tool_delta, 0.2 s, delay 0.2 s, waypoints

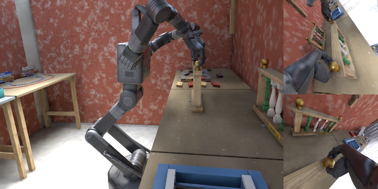R 305 181 1208, 0 100 0, 42 0 -91, 28, tips 11 25 124, 25 67 125, 5 68 125, -10 43 56, -22 41 51. L 396 181 1600, 1 100 0, -12 1 99, 21, tips 7 -31 122, 23 -71 125, 6 -64 124, -10 -43 56, -22 -41 51. Base. Camera 1267, -2 27 96, 100 6 0

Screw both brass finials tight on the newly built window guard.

R497501499500500501503t500498500i500502500m500502500r500500500l501499501 L506500498500501499503t500501500i500498500m500498500r500500500l501501500 B500500500
